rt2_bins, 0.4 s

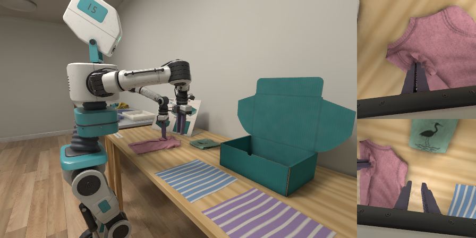R 466 -172 120, 0 11 -99, 6 -99 -11, 28. L 475 54 22, 0 0 -100, -67 -75 0, 3. Base. Camera -98 -1043 405, 52 83 -20, 84 -54 0

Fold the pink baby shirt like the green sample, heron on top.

0 128 128 128 128 128 128 200 129 122 142 126 128 135 243 128 128 128
